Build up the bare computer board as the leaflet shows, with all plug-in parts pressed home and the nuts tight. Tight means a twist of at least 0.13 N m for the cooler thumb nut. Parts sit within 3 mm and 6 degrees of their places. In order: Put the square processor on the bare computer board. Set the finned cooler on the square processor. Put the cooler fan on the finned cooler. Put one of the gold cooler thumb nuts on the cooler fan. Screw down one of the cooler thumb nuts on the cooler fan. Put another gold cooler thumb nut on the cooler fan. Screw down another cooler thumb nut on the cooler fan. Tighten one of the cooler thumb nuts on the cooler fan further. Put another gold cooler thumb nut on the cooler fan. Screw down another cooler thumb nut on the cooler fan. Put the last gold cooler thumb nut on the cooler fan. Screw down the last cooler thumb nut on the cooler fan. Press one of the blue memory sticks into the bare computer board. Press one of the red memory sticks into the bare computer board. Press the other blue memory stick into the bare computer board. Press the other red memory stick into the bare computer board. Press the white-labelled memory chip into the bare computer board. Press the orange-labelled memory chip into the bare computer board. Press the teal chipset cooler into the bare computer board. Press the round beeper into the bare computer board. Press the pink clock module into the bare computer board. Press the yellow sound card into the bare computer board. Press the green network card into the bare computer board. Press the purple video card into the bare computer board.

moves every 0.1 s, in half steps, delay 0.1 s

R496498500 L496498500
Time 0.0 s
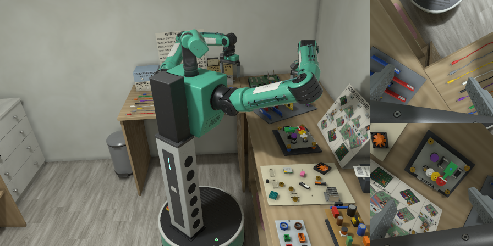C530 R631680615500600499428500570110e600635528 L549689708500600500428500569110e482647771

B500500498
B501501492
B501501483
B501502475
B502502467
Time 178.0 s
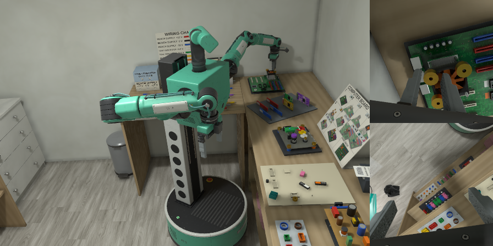C530 R507680507499600500557500582110e416635522 L651744844500600499464499407029e584662786

L496498501500382500500
L496496501500390500500
L498496500500432500500
L498496500500476500500
hold
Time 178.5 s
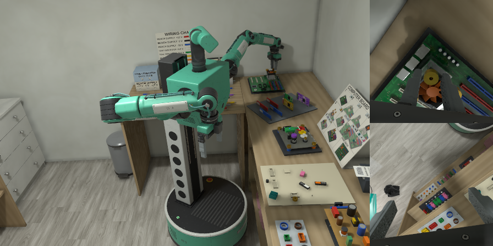C530 R507680507499600500557500582110e416635522 L651744844500600499547499412029e586660785

hold
L496498499500550500489
L496498497500600500500
L498498500500618500500
L498498498500618500497
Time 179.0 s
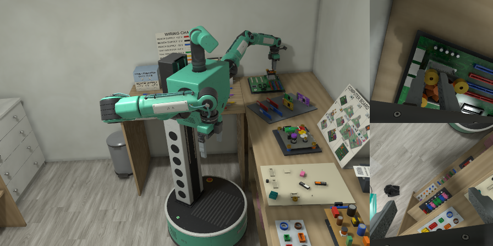C530 R507680507499600500557501582110e416635522 L651744844500600499502499400021e585661785

L498498498500618498500
L498498498498620498500
L498498500498620500500e496504499
L498498500500620500500
L498498498500618500500
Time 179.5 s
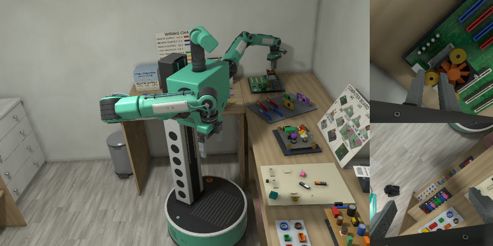C530 R506680507499600500557500582110e416635522 L650744844500600500411500454021e583662787

L500498498498618500500
L500498498498620500500
L500496498498620500500
L500496498498618498500
L500496498498618498500
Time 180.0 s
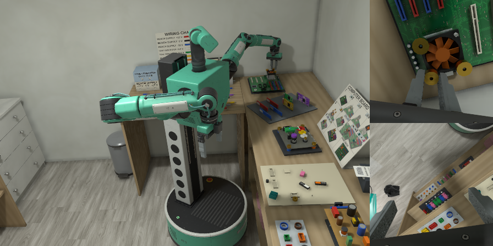C530 R507680507499600500557500582110e416635522 L650744844500600499419500559021e581665788

L500496498500620498500
L500496498500620498500
L500496498498620500500
L500496498498620500500
L500496498498618498500
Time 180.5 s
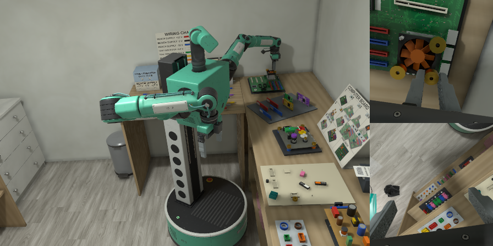C530 R507680507499600500557501582110e416635522 L650744845499600499518501598021e580667789

L500496498498610498500
L500496498500570498500
L501496496500526498500
hold
hold
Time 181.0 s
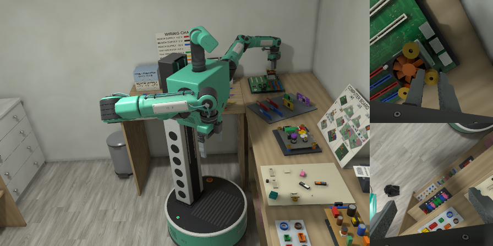C530 R507680507499600500557501582110e416635522 L650744845500600499574501568021e579669789

L501496496500450500509
L500496498500400500500e509490494
L498498500500380498500
L498498502500380498500
L498496500500382500500
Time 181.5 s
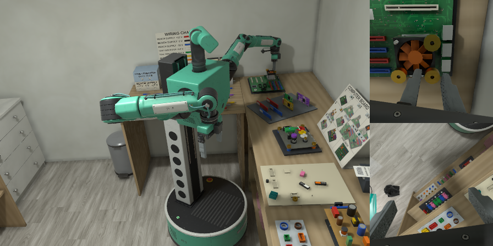C530 R507680507499600500557500582110e416635522 L651744844501600499502501600030e580667788

L498498500500382500500
L496498499500380500500
L496496499500380500500
L498496500500382500500
L496498499500382500500
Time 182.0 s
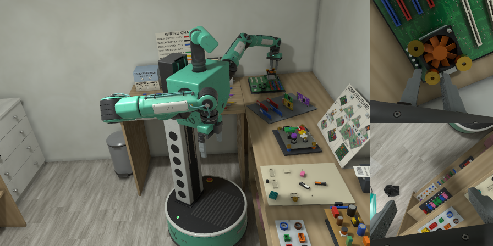C530 R507680507499600500557501582110e416635522 L651744844500600499417501556030e581665788

L496498499500382500500
L496496499500380500500
L498496500502380500500e511486494
L498496500502382500500
L498498500500382500500
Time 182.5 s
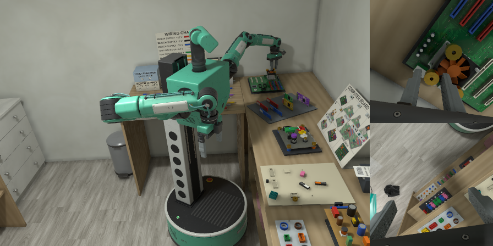C530 R507680507499600500557501582110e416635522 L651744844500600500413500450030e583663787

L498498500500382498500
L496498499500380500500
L496496499500380500500
L498496500502382500500
L498496500502390500500
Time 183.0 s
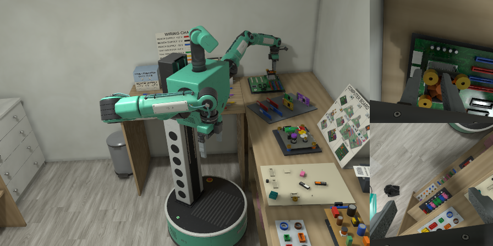C530 R507680507499600500557500582110e416635522 L651744844500600499517499401030e585661785

L496498499500430500500
hold
hold
hold
L498496500500548500489
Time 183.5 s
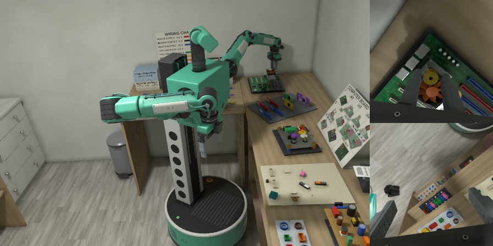C530 R507680507499600500557501582110e416635522 L651744844500600499546499411030e586660785

L498496500500598498500
L498498498498616498500
L498498500500618500494
L498498498500618500500e497506504
L498498498498618500500
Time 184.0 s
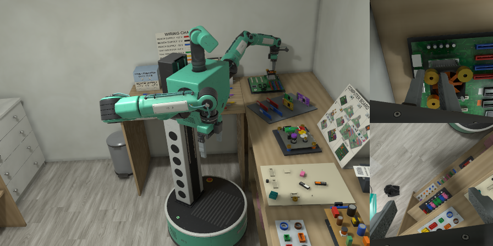C530 R507680507499600500557500582110e416635522 L650744844500600500449500414022e583662786

L500498498498618500500
L500498498498618500500
L498498498498618500500
L498498498498618500500
L498498498498618500500
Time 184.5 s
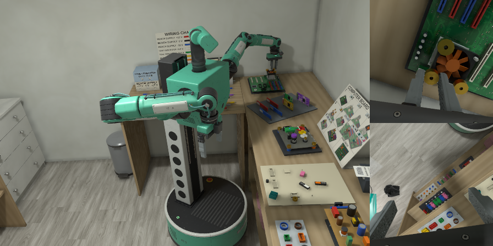C530 R507680507499600500557501582110e416635522 L650744844500600500400500506022e581664788

L500498498498616500500
L500498498498616500500
L500498498500618500500e498502500
L500496498500618498500
L500496498498618498500
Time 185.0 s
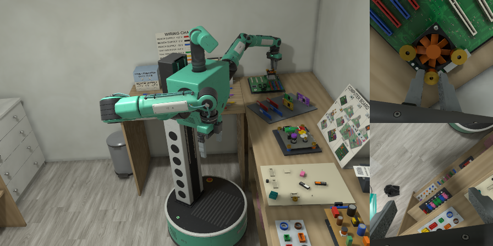C530 R507680507499600500557500582110e416635522 L650744844500600499450500587022e581666788

L500496498498618500500
L500496498498618500500
L500496498498618498500
L500496498498610498500
L500496498498568498500
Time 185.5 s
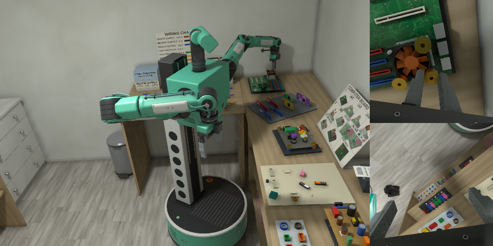C530 R507680507499600500557500582110e416635522 L650744844500600499562501579022e579668789

L500496498500526498500
L500496498500504500500
hold
hold
L500496498500450498510
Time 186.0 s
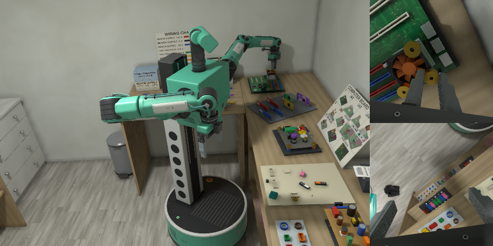C530 R507680507499600500557500582110e416635522 L650744844500600499570501571022e579668789

L500496498500402498508
L498498498500382500500
L496498499500382500500
L496496499500382500500
L496496501500382500500e509488495
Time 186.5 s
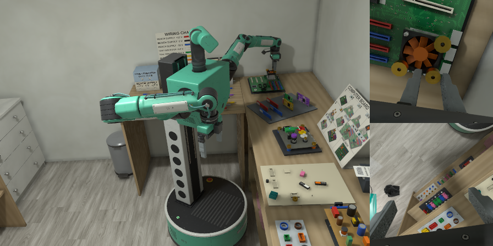C530 R507680507499600500557501582110e416635522 L651744844500600499477501597030e580667789

L498498500500382500500
L498498500500382500500
L498496500500382498500
L496496499500382500500
L496496499500382500500
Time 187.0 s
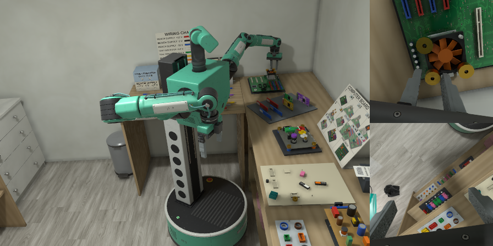C530 R507680507499600500557500582110e416635522 L651744844500600499403501523030e582664788

L498498500502382500500
L498498500502382500500
L498498500500384500500
L498496500500384498500
L496496501500382500500e510488492
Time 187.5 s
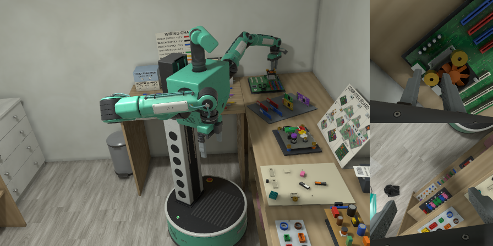C530 R507680507499600500557501582110e416635522 L651745844500600499435500424030e583663787

L496496499500382500500
L498498500500382500500
L498498500500382500500
L496496499502390500500
L496496499502432500500
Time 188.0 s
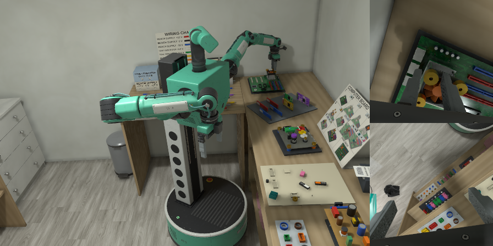C530 R507680507499600500557501582110e416635522 L651744844500600499537499407030e586660785

L496496499500476500500
hold
L498498500
L498498500500508500488
L498498500500548500500
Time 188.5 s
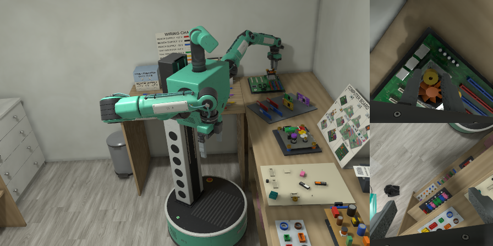C530 R507680507499600500557501582110e416635522 L651744844500600499544499410021e586660785

L498498498500594498500
L498498498500614498500
L498498500498618500496
L498498500498618500500
L498498500500618500500
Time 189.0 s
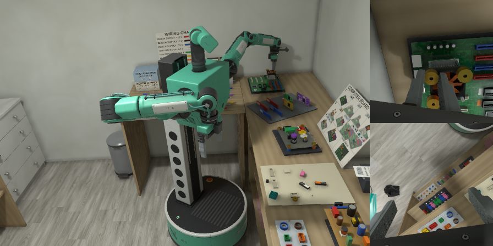C530 R507680507499600500557500582110e416635522 L651744844500600499449499414020e584662786

L498498500500618500500
L498498500498618500500
L498498498498616500500
L500498498498616498500e498500500
L500498500498618498500
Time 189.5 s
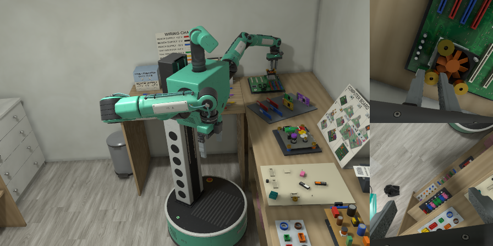C530 R507680507499600500557500582110e416635522 L650744844500600499400500495020e582664787

L500498500500618500500
L500498500500618498500
L500498498500618498500
L500498498500618498500
L500498498498618500500
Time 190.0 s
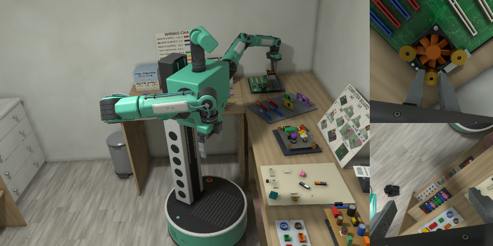C530 R507680507499600500557500582110e416635522 L650745844500600499450501587020e581665788

L500498498498618500500
L500498498498618498500
L500498498498618498500
L500496498500610498500
L500496498500568500500
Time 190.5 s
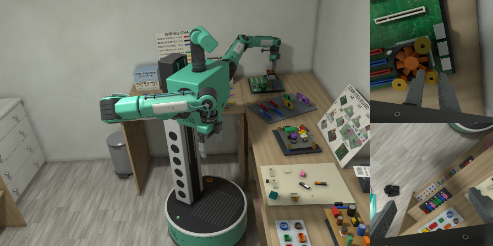C530 R506680507499600500557500582110e416635522 L650745845500600499554501584020e579668789

L501496496500526500500
hold
hold
L500496498500450498510
L500496498500400498500
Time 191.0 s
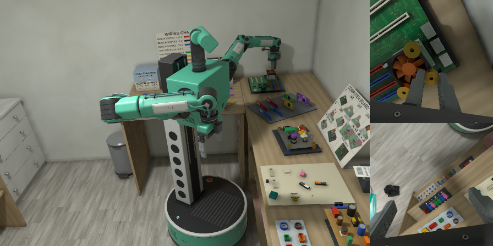C530 R507680507499600500557501582110e416635522 L650745845500600499568501574020e579668789

L498498498500382500500
L498498500500382500500
L498498500500382500500
L496496501500382500500e507484493
L496496499500382500500
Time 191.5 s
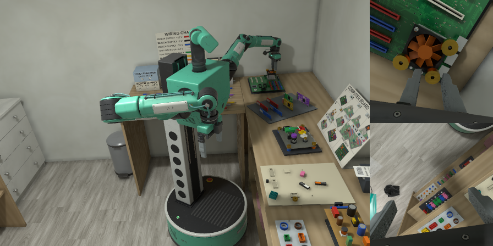C530 R507680507499600500557501582110e416635522 L651745844500600499466501594030e580667788

L498496500500382500500
L498498500500382498500
L496498499502382500500
L496496499500382500500
L498496500500384500500
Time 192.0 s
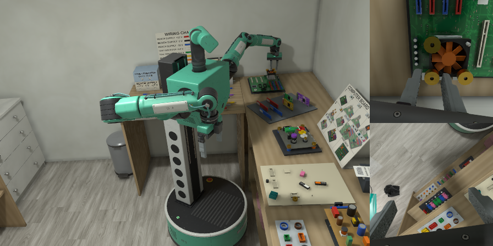C530 R507680507499600500557501582110e416635522 L651745844500600499400500501030e582664787

L498498502500384500500
L498498500500382500500
L496498499502382500500
L496496497502382500500
L496496499500382500500
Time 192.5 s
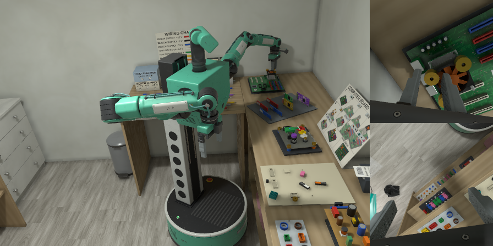C530 R507680507499600500557501582110e416635522 L651745844500600499444499417030e584663786

L498496500500382498500
L498498500502382500500
L496498499500390500500
L498498500500432500500
L498496502500476500500
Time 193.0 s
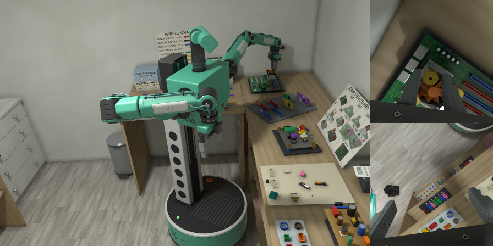C530 R507680507499600500557501582110e416635522 L651745844500600499543499410030e585661785

hold
hold
L496498497500548500488
L496498497500596500500e496496499
L498496500500614498500
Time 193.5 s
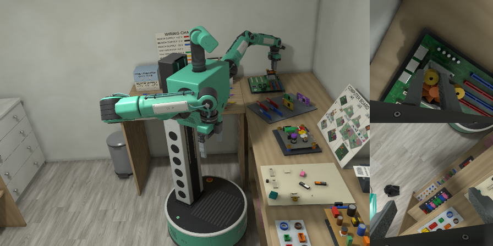C530 R507680507499600500557501582110e416635522 L650745844500600499514499401022e585661785

L498496500500616498494
L498496498498616500500
L498496498498616500500
L498496498498616500500
L498496498498614500500
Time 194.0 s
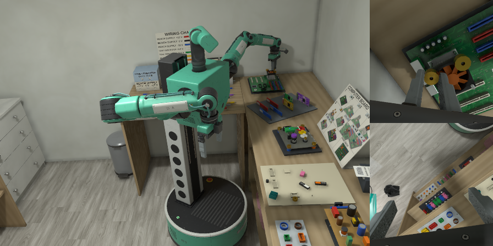C530 R507680507499600500557500582110e416635522 L650745844500600500419500441021e583663787

L498496498498614500500
L498496498498616500500
L498496498498616500500
L500496498498616498500
L500496498500616498500
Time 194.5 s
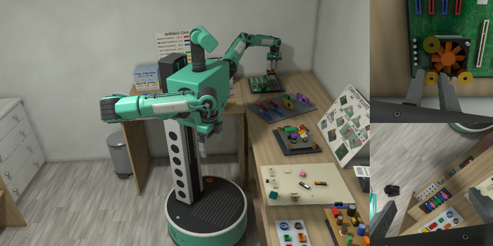C530 R507680507499600500557501582110e416635522 L650745844500600499410500543021e581665788

L500496498500606498500
L500496498498566500500
L500496498498524500500
L500496498500504498500
hold
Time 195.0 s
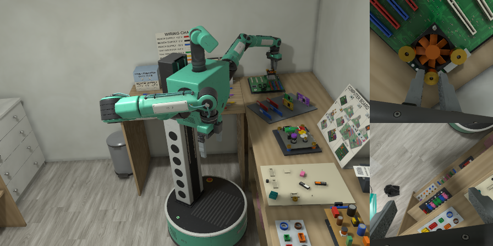C530 R507680507499600500557501582110e416635522 L650745844500600499443501582021e581666788

hold
L500496498498538500500
L500496498498578500500
L500496498500592498500
L500496498500594498500
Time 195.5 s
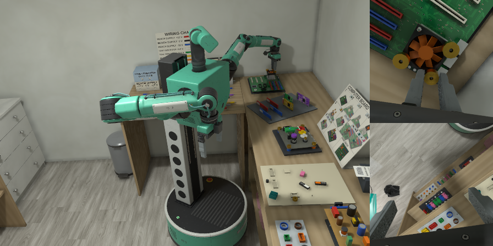C530 R507680507499600500557501582110e416635522 L650745844500600499485501599021e580667789

L500496498498594498500
L500496498498594498500
L500496498498594498500e500502500
L500496498500588500500
L500496498500556500500
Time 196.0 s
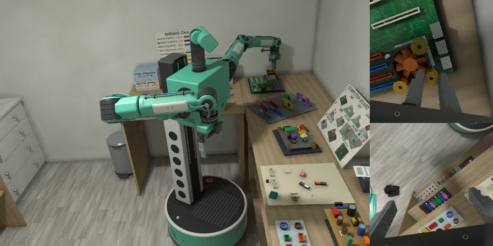C530 R507680507499600500557500582110e416635522 L650745844500600499566501575021e579668789

hold
hold
hold
L500496498500452498510
L500496498500406498509
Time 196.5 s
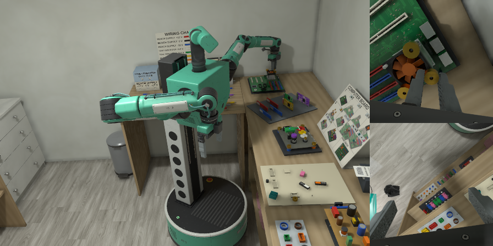C530 R507680507499600500557501582110e416635522 L650745844500600499563501578028e579668789

L498496498500388500500
L496498499500386500500
L496498501500386500500
L496496501500386500500
L498496500500386500500
